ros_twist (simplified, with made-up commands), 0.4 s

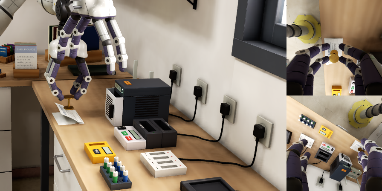R 645 -234 317, 0 0 -100, -72 69 0, 202, tips 29 -117 235, 29 116 235, -29 116 235, -29 -116 235. L 553 81 102, 0 2 -100, 96 26 1, 33, tips 29 29 235, 29 -29 234, -29 -32 235, -29 32 235. Camera 652 -1809 689, 11 95 -30, 99 -9 7

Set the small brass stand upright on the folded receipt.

right_twist: {linear: {x: 0.000, y: 0.000, z: 0.000}, angular: {x: 0.00, y: 0.00, z: 0.00}}
right_gripper: {position: 0.202}
right_thumb: {thumb_x: 0.000, thumb_y: 0.000, thumb_z: 0.000}
right_index: {index_x: 0.000, index_y: 0.000, index_z: 0.000}
right_middle: {middle_x: 0.000, middle_y: 0.000, middle_z: 0.000}
right_ring: {ring_x: 0.000, ring_y: 0.000, ring_z: 0.000}
left_twist: {linear: {x: -0.012, y: -0.006, z: -0.084}, angular: {x: -0.01, y: 0.00, z: 0.00}}
left_gripper: {position: 0.033}
left_thumb: {thumb_x: 0.000, thumb_y: 0.000, thumb_z: 0.000}
left_index: {index_x: 0.000, index_y: 0.000, index_z: 0.000}
left_middle: {middle_x: 0.000, middle_y: 0.005, middle_z: -0.003}
left_ring: {ring_x: 0.000, ring_y: -0.005, ring_z: -0.003}
